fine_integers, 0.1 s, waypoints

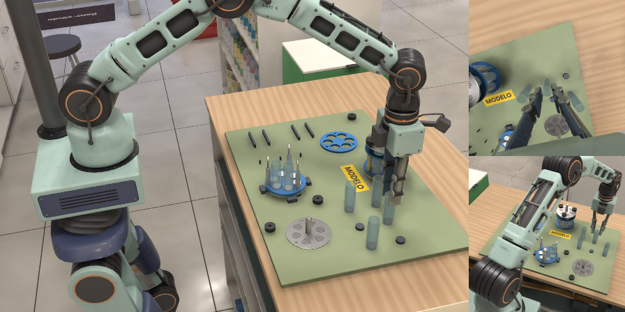R 613 -201 99, -1 0 -100, -4 -100 0, 24. Base. Camera 148 -1032 832, 13 82 -56, 98 -20 -7
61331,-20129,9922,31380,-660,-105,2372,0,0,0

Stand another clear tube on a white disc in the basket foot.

60767,-19608,13088,31377,-658,-100,1409,-7,-4,0
